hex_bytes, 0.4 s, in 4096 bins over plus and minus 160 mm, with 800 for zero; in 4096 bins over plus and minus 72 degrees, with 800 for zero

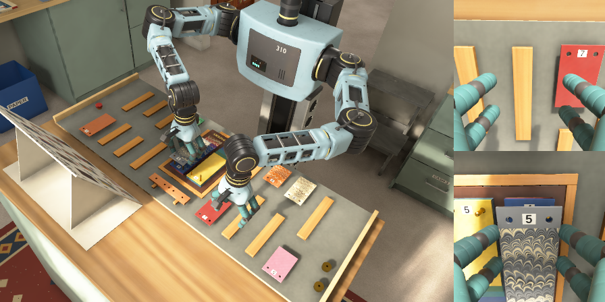R -77 794 766, 0 100 0, -78 0 63, 53, tips 18 -35 131, 19 35 131, -19 35 131, -19 -35 131. L 67 779 544, 0 100 1, -78 0 62, 63, tips 19 40 131, 19 -39 131, -19 -39 131, -19 39 131. Base. Camera 862, 5 71 70, 100 -6 0

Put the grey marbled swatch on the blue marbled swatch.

7FE7F9862800800800A878008008008008008008008008008008008008008008008008008006EF800800800800800800800800800800800800800800800
